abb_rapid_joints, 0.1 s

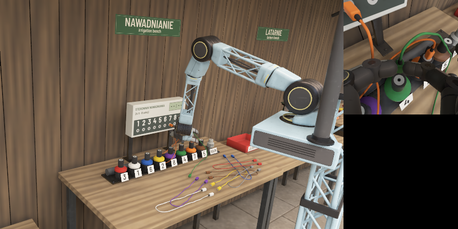R joints 2 69 -7 101 -124 49 -98, 791 -283 169, 47 -73 -50, -83 -56 4, 7, tips 0 -17 158, 30 94 177, 0 13 160, -30 95 176. Torso joints 776. Camera -219 1374 868, 53 -80 -28, -82 -57 8
MoveAbsJ [2.0,69.5,-7.0,100.7,-123.7,48.9,-97.9], vmax, fine, tool0;
g_MoveTo 6.8;
Set_thumb [0.0,-17.2,157.7];
Set_index [30.3,94.5,176.6];
Set_middle [0.0,12.9,159.8];
Set_ring [-30.3,95.0,175.7];
Set_torso [776.3];

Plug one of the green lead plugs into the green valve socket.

MoveAbsJ [1.7,70.3,-6.9,100.8,-123.9,49.4,-97.0], vmax, fine, tool0;
g_MoveTo 0.0;
Set_thumb [0.0,1.2,146.3];
Set_middle [0.0,-15.5,140.4];
Set_ring [-30.3,95.8,175.6];
